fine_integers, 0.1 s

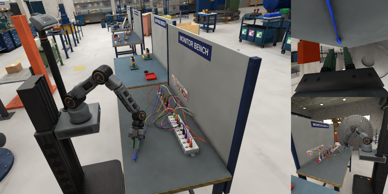R 411 -325 61, -28 -64 -71, 92 -40 1, 24. Base. Camera 387 -1137 853, 12 86 -49, 98 -18 -8
41119,-32531,6128,21573,14060,-8780,2375,0,0,0

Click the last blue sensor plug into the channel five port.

40313,-34533,4421,21575,14059,-8779,2375,7,0,5
